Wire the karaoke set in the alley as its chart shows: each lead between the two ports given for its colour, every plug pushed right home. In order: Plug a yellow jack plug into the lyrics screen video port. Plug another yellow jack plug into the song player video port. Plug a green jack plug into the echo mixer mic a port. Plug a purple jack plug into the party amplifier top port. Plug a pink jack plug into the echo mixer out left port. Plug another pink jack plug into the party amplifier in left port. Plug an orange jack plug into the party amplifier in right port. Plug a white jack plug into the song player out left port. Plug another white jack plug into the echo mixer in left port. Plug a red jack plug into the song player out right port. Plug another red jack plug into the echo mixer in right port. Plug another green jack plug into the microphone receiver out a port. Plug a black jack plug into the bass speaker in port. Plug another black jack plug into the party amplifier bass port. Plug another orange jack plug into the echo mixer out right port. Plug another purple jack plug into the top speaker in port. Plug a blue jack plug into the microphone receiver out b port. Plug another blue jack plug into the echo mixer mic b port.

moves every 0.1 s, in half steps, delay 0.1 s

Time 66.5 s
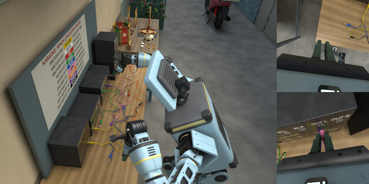C537 R450759642438578505508501600012e560714624 L492724410476597502509500600011e536708348

R467500503
R462502504
hold
R481502502
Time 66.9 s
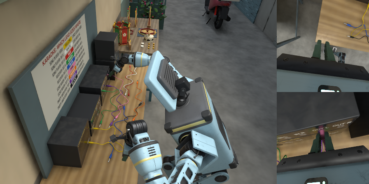C537 R447759642439579504508501600013e555714622 L492724410476597502509500600011e536708348

R481502502
hold
hold
R491502502
R500500500501502504515
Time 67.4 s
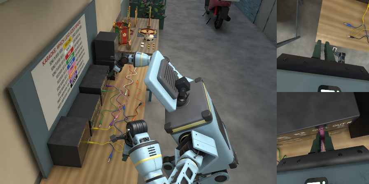C537 R447759642439579504508501600013e555714622 L492724410476597502509500600011e536708348

R500500500501502504513
hold
R503500500
R504496499
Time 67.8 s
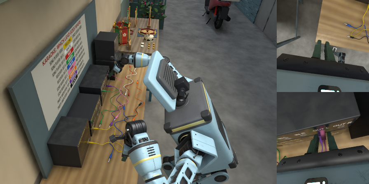C537 R447759642438578505509500600026e557714623 L491724410476597502509500600011e536708348

R518478497
R534460489500498500505
R536460462500488500500
R529472432500480500500
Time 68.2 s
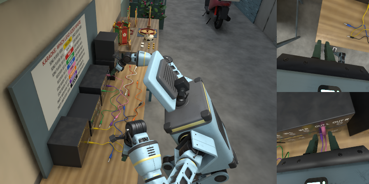C537 R453752638437578503505500600031e564713625 L491724410476597502509500600011e536708348

R521484410499474498500
R519492397500470497500e518498504
R517494391500468500500e512498503
R517496391500468500500e508498501
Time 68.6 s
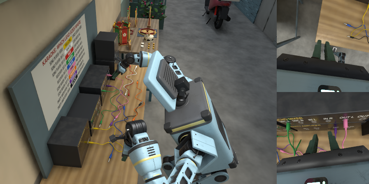C537 R458750617438578490484500599031e569713626 L491724410476597502509500600011e536708348

R520500391499468498500e500498500
R518500390499468498500e496494498
R517500391500468500500
R518500393500468500500
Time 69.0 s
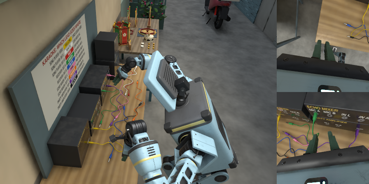C537 R462750593443578476461500592031e568712626 L491724410476597502509500600011e536708348

R518506395500468500500
R519518400499468498500
R516534409499470498500
R514552416500472500500e470500490
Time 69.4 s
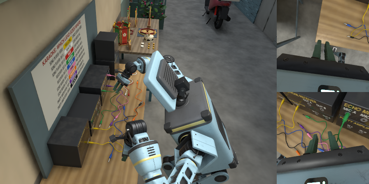C537 R466754571451579463440500580031e563713625 L491724410476597502509500600011e536708348

R513566422500474500500e471504492
R512574427500474500500e463510488
R513580429500474500500
R513574435500476500500
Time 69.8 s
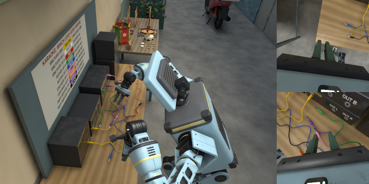C537 R469767556458579455427500568031e557713623 L491724410476597502509500600011e536708348

R508544461500486500500
hold
hold
R501500502
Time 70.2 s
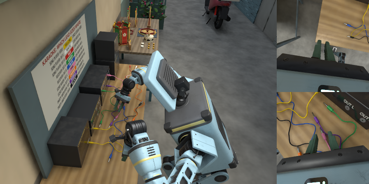C537 R470775549462579451421500561031e552716621 L491724410476597502509500600011e536708348

R500506500500502500500
R496526498500516500500
R495548496500528500500
R498550494499524498500e485504494
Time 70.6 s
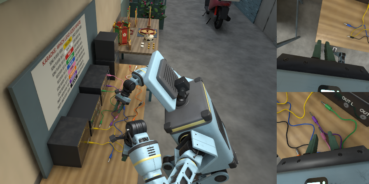C537 R470781548457579456428500570031e551717620 L491724410476597502509500600011e536708348

R499544496500514500500
R499536498500506500500
R501532502500502500500
R500518503
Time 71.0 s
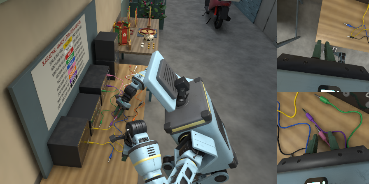C537 R470789548455579459433500574031e549719620 L491724410476597502509500600011e536708348

hold
hold
R500498500500500500469
hold
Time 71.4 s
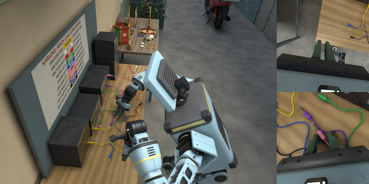C537 R470790548454579459433500574022e549719620 L491724410476597502509500600011e536708348

R500500500
hold
hold
hold
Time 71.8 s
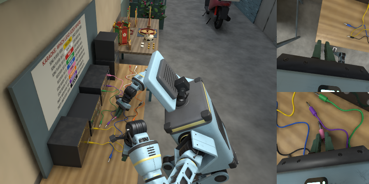C537 R470790548454579459433500574013e549719620 L491724410476597502509500600011e536708348

hold
R501500502
R514490512
R527476522
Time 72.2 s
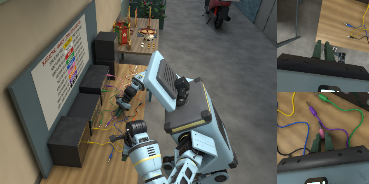C537 R471789549455579459433500574013e550719620 L491725410476597502509500600011e536708348

R523456523
R514444522500504500500
R513450540500516500500
R516466563500528500500e561496516
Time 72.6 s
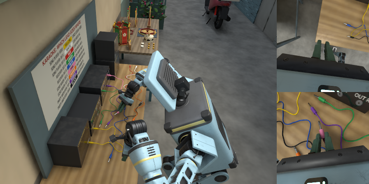C537 R475779556452579462437500578013e560718625 L491724410476597502509500600011e536708348

R520476578499534498500
R519480584499536498500
R516486586500536500500
R510490585500536500500
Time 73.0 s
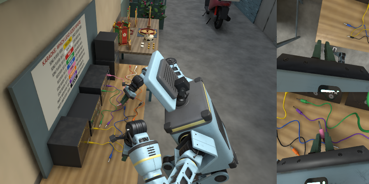C537 R479774574444579475460501592013e575720628 L491724410476597502509500600011e536708348

R506496586500536500500
R504502588500536500500
R502504587500536500500
R496504584502536499500
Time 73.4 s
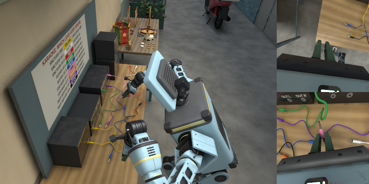C537 R480774593439579491487501599013e584723629 L491724410476597502509500600011e536708348

R479510567502530499500
R459516545500524500500
R440524514500518500500e435480495 Le502500499
R431526490501510502500e419476490
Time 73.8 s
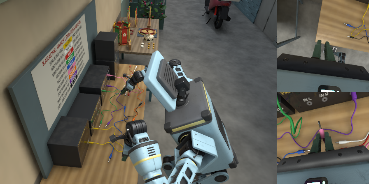C537 R471778603439579503506501600013e577721628 L491724410476597502509500600011e536708348

R442520471501504504500
R460516458501500504500
R469510453502498506500
R475508454499498506500
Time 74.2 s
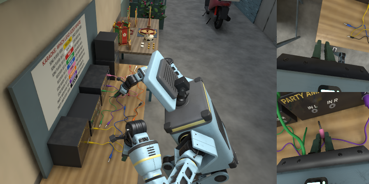C537 R461781595436577505508500600013e563719626 L491724410476597502509500600011e536707348

R485506471500498503500
hold
R502500499
hold
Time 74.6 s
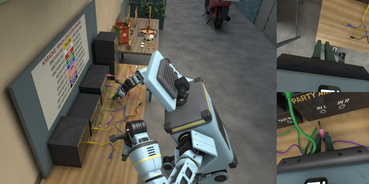C537 R459782592435576504507500600013e561719625 L491724410476597502509500600011e536707348

hold
hold
R490500513499508498500
R478498524499514498500
R476498521500512497500
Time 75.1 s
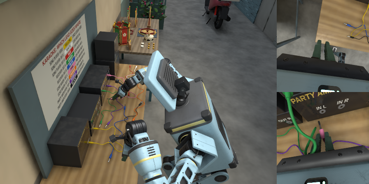C537 R458782593436576506511501599013e559719624 L491724410476597502509500600011e536707348

R480500513502508499500
R488500504500504500500
R496500501500502500500
hold
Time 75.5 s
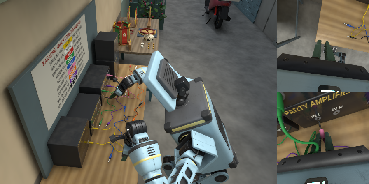C537 R454782596437577510516500599013e556718623 L491724410476597502509500600011e536707348

hold
R493500501
R486498501
R483498501e482492493
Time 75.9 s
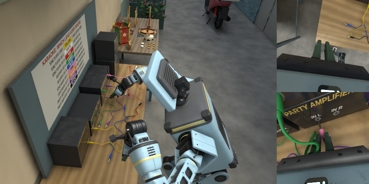C537 R453782596437577510516500599013e555718622 L491724410476597502509500600011e536707348

R484500499e485490494
hold
hold
R498500501
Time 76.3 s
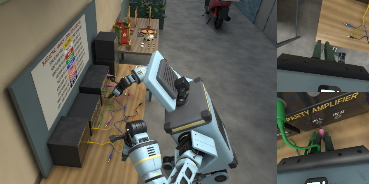C537 R451782596437577510516500599013e553717622 L491724410476597502509500600011e536708348

hold
hold
R488500501
R478500502
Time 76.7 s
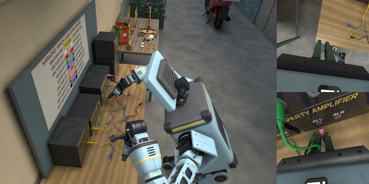C537 R450782596437577510516500599013e552717621 L491724410476597502509500600011e536708348

R474500502
R470500503
R468500504
R464500505
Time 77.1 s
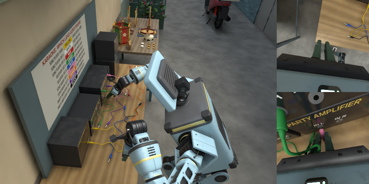C537 R447782596438578510516500599013e549717619 L492724410476597502509500600011e536708348

R471500505
hold
hold
R490500503
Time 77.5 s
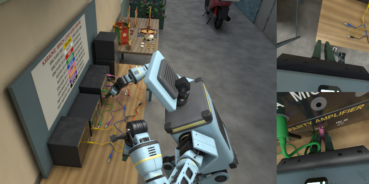C537 R445782596438578510515500599012e547717619 L492724410476597502509500600011e536708348

R498500501500502503515
R500500500498502501514
hold
hold
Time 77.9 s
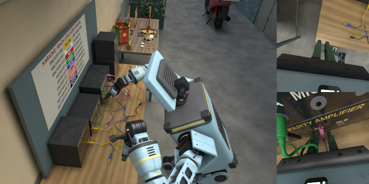C537 R445782596437577510516500599026e548717619 L491724410476597502509500600011e536708348

R503494500500500500500
R516476498
R531454494500500500504
R533434490500494500500e535478513
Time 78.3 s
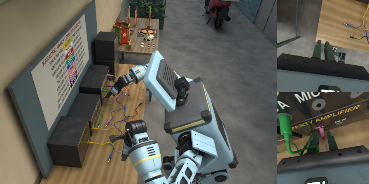C537 R448777596437577510516500599027e552716621 L491724410476597502509500600011e536708348

R526422488499484498500e534476512
R521414484499478498500e529476508
R519414483500476497500
R525424473502472499500
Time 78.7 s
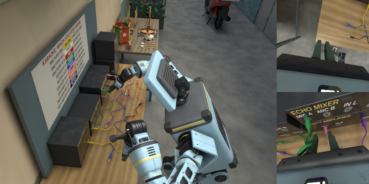C537 R453758593437577500501500600030e559711623 L491724410476597502509500600011e536707348

R536442462500470500500
R549464452499468498500
R559484442499466498500
R564494435500466500500
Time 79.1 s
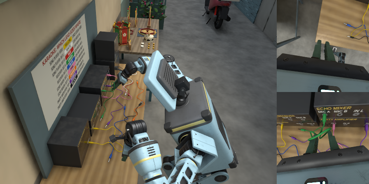C537 R464750583439578485477500597030e567712626 L491724410476597502509500600011e536707348

R567498433502466499500
R569500432500464497500
R569502432499464498500
R567508433499464498500
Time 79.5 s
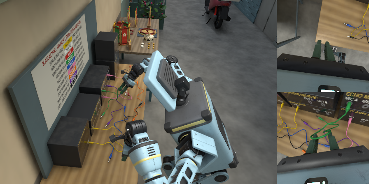C537 R479749568445578470452500588030e573714627 L491724410476597502509500600011e536707348

R565516437500466500500
R559532442502468499500
R554548448500468497500
R547564453499468498500
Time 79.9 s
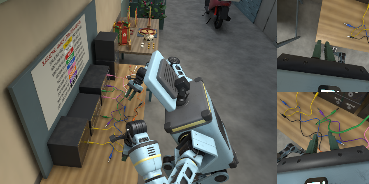C537 R491754556454579459434500575030e576716628 L491724410476597502509500600011e536707348

R545576457500470500500
R542582460500470500500
R539578462500472500500
R524546476500482500500
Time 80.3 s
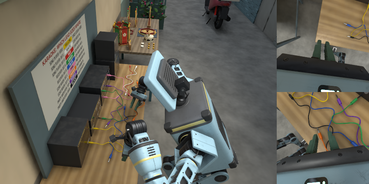C537 R502773546466579448417500555030e576721628 L491724410476597502509500600011e536707348

R509514493
hold
hold
hold
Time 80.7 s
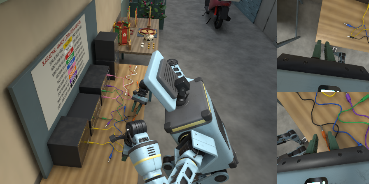C537 R503775545468579447415500553030e575722628 L491724410476597502509500600011e536707348

hold
hold
hold
hold
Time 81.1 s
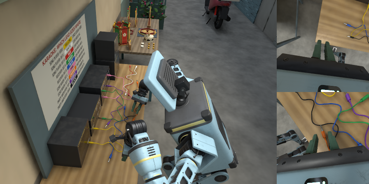C537 R503775545467579447415500553030e575722628 L491724410476597502509500600011e536707348

hold
hold
R493532491502508499500
R488562481502514499500e461504495
R493562481500512500500e462500494
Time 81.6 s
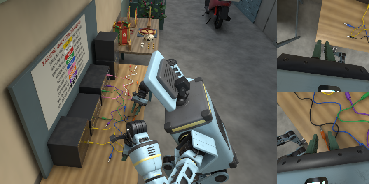C537 R502782543465579450418500557030e571722627 L491724410476597502509500600011e536708348

R497544490e479504496
R499534496500502500500
R500530500
R500518500
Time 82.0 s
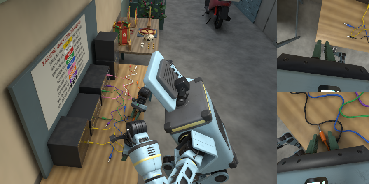C537 R502790541464579451420500559030e567723627 L491724410476597502509500600011e536708348

hold
hold
R498504501500500500470
hold
hold
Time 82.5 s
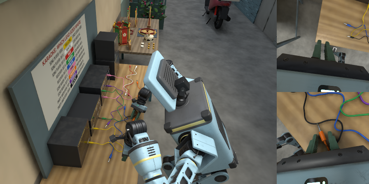C537 R502791541464579450419500559022e567723627 L491724410476597502509500600011e536708348

R498504501
hold
hold
R495470504
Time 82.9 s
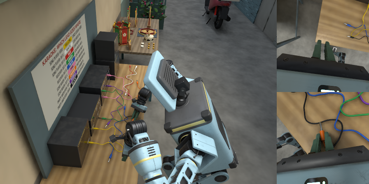C537 R502791542464579450419500559012e567724627 L491724410476597502509500600011e536708348

R490438513502502499500
R474428532500512500500
R458434553500522500500
R449440568500526500500
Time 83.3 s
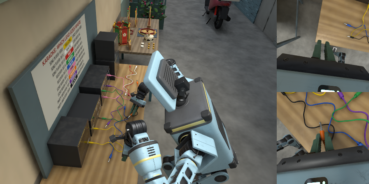C537 R496777549459579454425500566012e572721628 L491724410476597502509500600011e536708348

R447444572500526500500
R453454574500528500500
R462464575500530500500
R472478578500532500500
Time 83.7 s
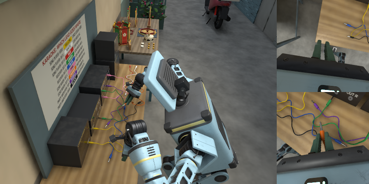C537 R485766565451579464441500581012e577720628 L491724410476597502509500600011e536708348

R478490580500536500500
R486502579500538500500
R491508580500538500500
R495510582500538500500
